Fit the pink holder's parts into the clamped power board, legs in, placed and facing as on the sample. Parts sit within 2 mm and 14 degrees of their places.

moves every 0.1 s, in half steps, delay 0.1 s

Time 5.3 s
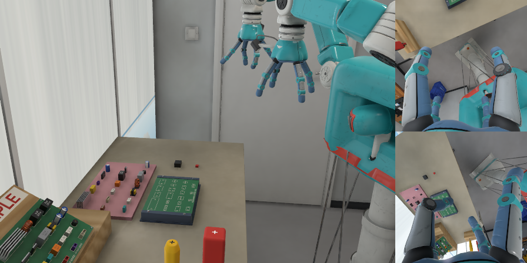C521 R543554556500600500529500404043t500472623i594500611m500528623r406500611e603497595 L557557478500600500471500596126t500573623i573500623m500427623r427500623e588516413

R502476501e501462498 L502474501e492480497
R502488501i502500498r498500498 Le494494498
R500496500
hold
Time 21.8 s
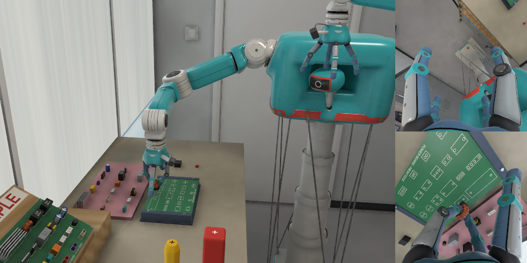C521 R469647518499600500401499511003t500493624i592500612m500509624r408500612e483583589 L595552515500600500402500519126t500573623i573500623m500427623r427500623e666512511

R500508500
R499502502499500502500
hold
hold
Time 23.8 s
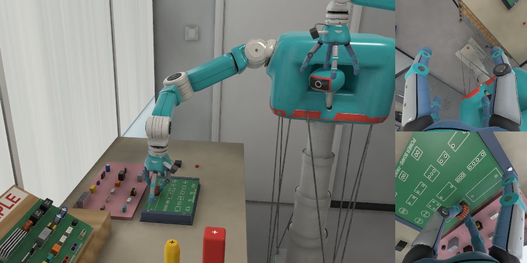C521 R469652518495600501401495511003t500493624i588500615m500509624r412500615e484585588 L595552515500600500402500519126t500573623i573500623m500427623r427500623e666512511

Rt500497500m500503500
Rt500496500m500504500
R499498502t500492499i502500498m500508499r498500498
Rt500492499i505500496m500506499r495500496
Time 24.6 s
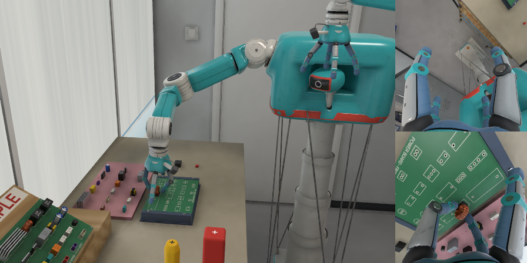C521 R469653518495600501401495510021t500483623i594500610m500517623r406500610e484585588 L595552515500600500402500519126t500573623i573500623m500427623r427500623e666512511

R502466511498506499500t500494500m500507500
R506464540498524499500t500491500i501500499m500510500r499500499
R511470573501546498500t500492500e484482573
R514480602501564496500m500505500
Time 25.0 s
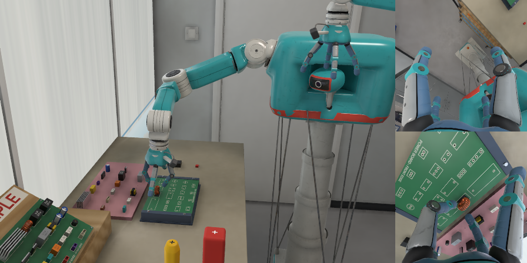C521 R469647522495600501402495518030t500478623i595500610m500522623r405500610e482582592 L595552515500600500402500519126t500573623i573500623m500427623r427500623e666512511

R517488618501576496500
R518494622501578496500i502500498r498500498
R518498620501578496500e501452602
R518502616499576496500e510456596
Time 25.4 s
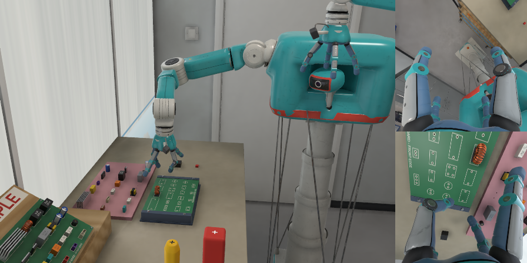C521 R473645545498600503424497565039t500474623i595500610m500526623r405500610e479574614 L595552515500600500402500519126t500573623i573500623m500427623r427500623e666512511

R518506616499576496500e522470604
R517510618501576496500e537498610
R516514615501572496500e548510609
R513518599499564497500
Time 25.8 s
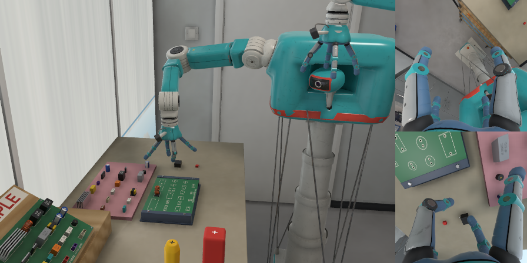C521 R477646570502600502471499596039t500474623i595500610m500526623r405500610e484568637 L595552515500600500402500519126t500573623i573500623m500427623r427500623e666512511

R509522579500552500500
R505524546500530500500
R503524522500514500500
R501516509
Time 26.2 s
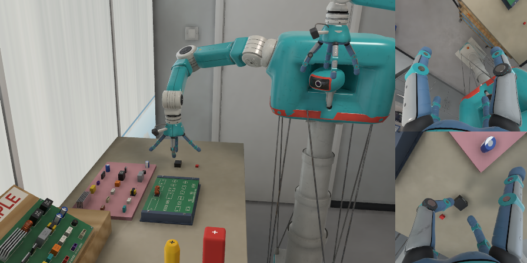C521 R480651587503600499509500600039t500474623i595500610m500526623r405500610e493570653 L595552515500600500402500519126t500573623i573500623m500427623r427500623e666512510

R501504503
hold
hold
hold
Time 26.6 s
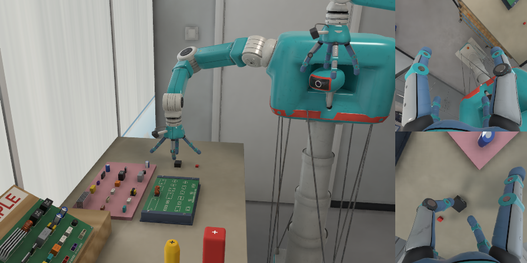C521 R480653588503600500511500599039t500474623i595500610m500526623r405500610e494571653 L595552515500600500402500519126t500573623i573500623m500427623r427500623e666512511

R502522501
R502544501t500504500i501500499m500495500
R500540500t500505500m500494500
R500526500500498500500t500505500
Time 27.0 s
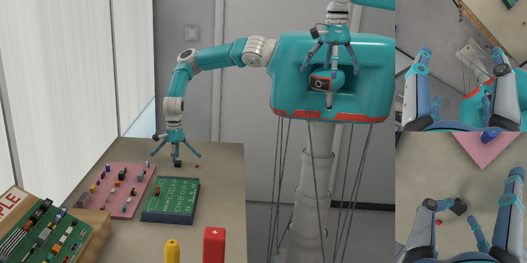C521 R480658588503600500511500599038t500474623i595500610m500526623r405500610e494574652 L595552515500600500402500519126t500573623i573500623m500427623r427500623e666512511

R502514501t500505500i502500498m500494500
R502506501t500505500m500494500r499500499
Rt500502499m500496498
Rt500503498i500500499m500494497r501500500
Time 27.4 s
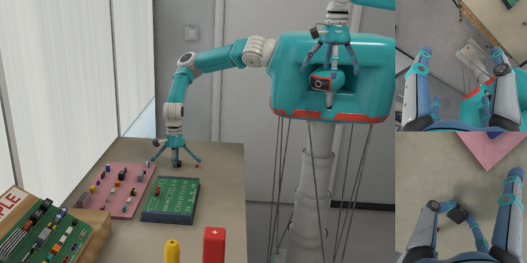C521 R480662588503600500510500600028t500480624i594500610m500521624r405500610e494577651 L595552515500600500402500519126t500573623i573500623m500427623r427500623e666512511

Ri499500501r502500501
Ri498500501r502500501
Ri499500501
hold
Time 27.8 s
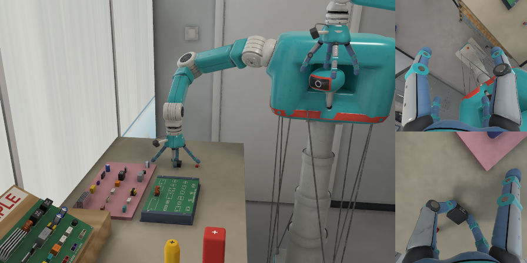C521 R480662588503600500510500600027t500479623i592500612m500520623r410500614e494577651 L595552515500600500402500519126t500573623i573500623m500427623r427500623e666512511

Ri497500502r498500498
R500490500i499500501
R498480499
R495466490i499500501
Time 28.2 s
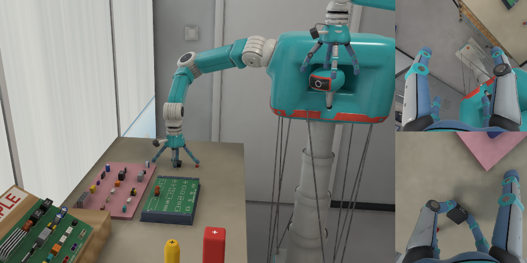C521 R480662588503600500510500600027t500479623i590500614m500520623r413500616e494576651 L595552515500600500402500519126t500573623i573500623m500427623r427500623e666512511

R489458475i499500500
R477460448501500498500
R464466420
R455474402499500497500
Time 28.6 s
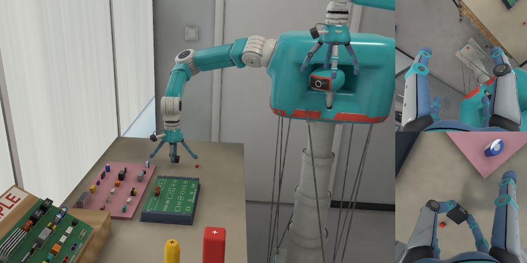C521 R477654582504600500510500600027t500479623i588500615m500520623r413500616e490574647 L595552515500600500402500519126t500573623i573500623m500427623r427500623e666512511

R453480395499500496500
R454484394
R452488393e483538395
R454496394498500499500e492544392
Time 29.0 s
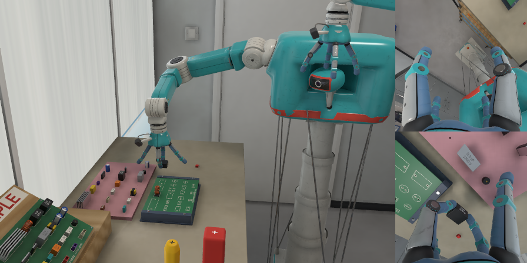C521 R467650560506600500510499600027t500479623i586500617m500520623r413500616e483578627 L595552515500600500402500519126t500573623i573500623m500427623r427500623e666512510

R456502399e499538390
R462506411498500499500
R469514428
R481520458500500500500
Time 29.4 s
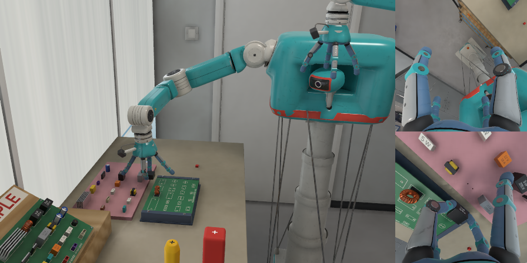C521 R458651538507600500510500599027t500479623i586500617m500520623r413500616e482586604 L595552515500600500402500519126t500573623i573500623m500427623r427500623e666512511

R491522482
R497514495
hold
hold
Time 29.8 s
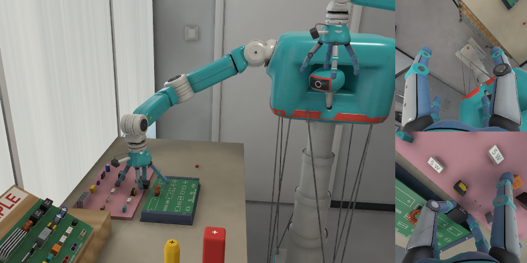C521 R455655532508600500510499599027t500479623i586500617m500520623r413500616e484588595 L595552515500600500402500519126t500573623i573500623m500427623r427500623e666512511

hold
hold
R503506503
R508514503
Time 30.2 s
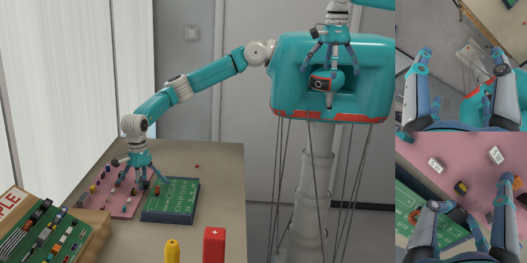C521 R455655532507600500510500599027t500479623i586500617m500520623r413500616e484588595 L595552515500600500402500519126t500573623i573500623m500427623r427500623e666512511

R508512503
R506504500
R508498501
R508496501
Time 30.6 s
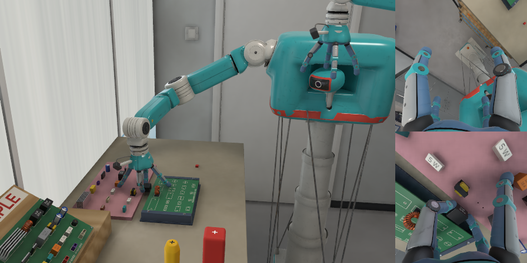C521 R456658532508600500510499599027t500479623i586500617m500520623r413500616e485590595 L595552515500600500402500519126t500573623i573500623m500427623r427500623e666512511

R504494499
R502492501
R502488501
R504484501
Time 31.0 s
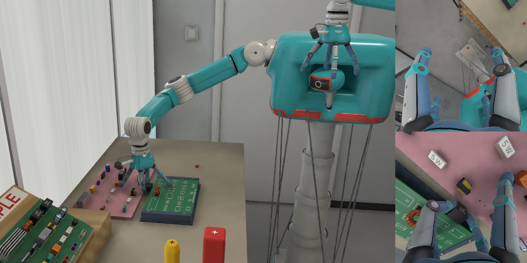C521 R457657532507600500510499599027t500479623i586500617m500520623r413500616e485590596 L595552515500600500402500519126t500573623i573500623m500427623r427500623e666512511

R504484501
R504484501
R506484502
R508486501499500502500
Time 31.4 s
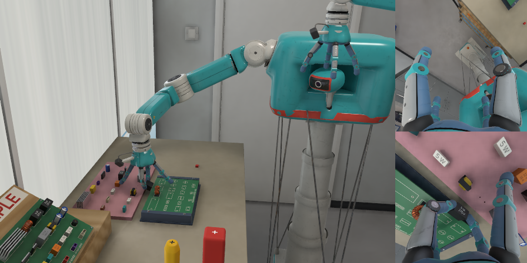C521 R458654532507600500510500599027t500479623i586500617m500520623r413500616e484588597 L595552515500600500402500519126t500573623i573500623m500427623r427500623e666512511

R510488501
R511488499
R511488499
R513488500
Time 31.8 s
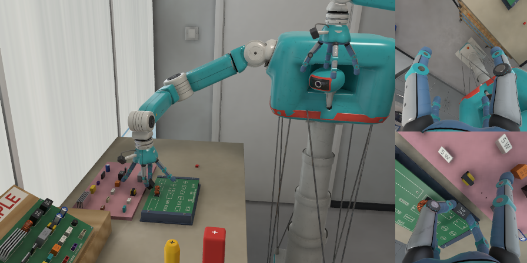C521 R460652531506600499510500599027t500479623i586500617m500520623r413500616e483588598 L595552515500600500402500519126t500573623i573500623m500427623r427500623e666512511

R513490500
R515492501
R515494501
R513496500
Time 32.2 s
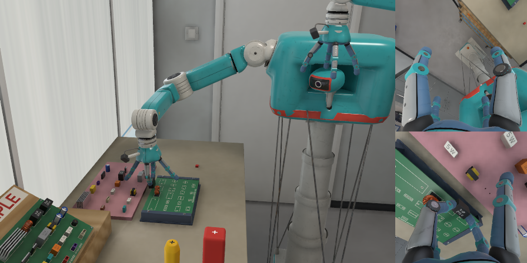C521 R463651531507600499510500599027t500479623i586500617m500520623r413500616e483587599 L595552515500600500402500519126t500573623i573500623m500427623r427500623e666512511

R504494501
R497492501
hold
R497496501
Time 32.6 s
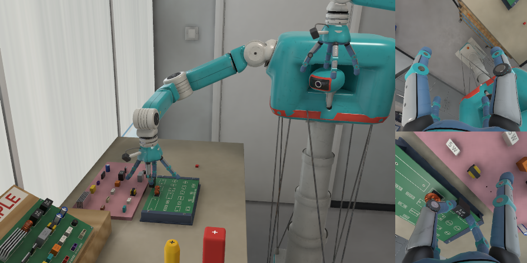C521 R464650531507600500510500599027t500479623i586500617m500520623r413500616e483587600 L595552515500600500402500519126t500573623i573500623m500427623r427500623e666512511

hold
hold
R504488506501500503500
R511480512
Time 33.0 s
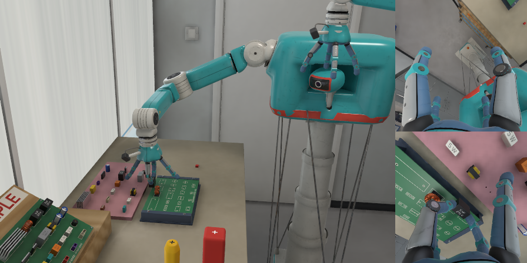C521 R463650531507600499510500599027t500479623i586500617m500520623r413500616e483587600 L595552515500600500402500519126t500573623i573500623m500427623r427500623e666512511

R526478530500500506500e495492539
R538484544501500509500
R533496541501500509500
R523508525501500504500
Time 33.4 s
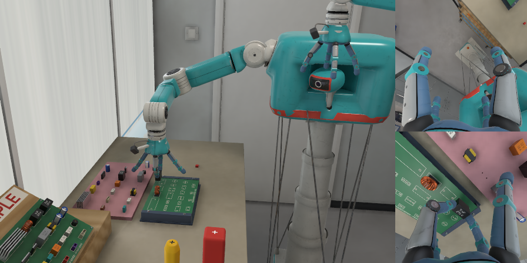C521 R469647538501600501510499599027t500479623i586500617m500520623r413500616e482584607 L595552515500600500402500519126t500573623i573500623m500427623r427500623e666512511

R511508510
hold
hold
R501498503
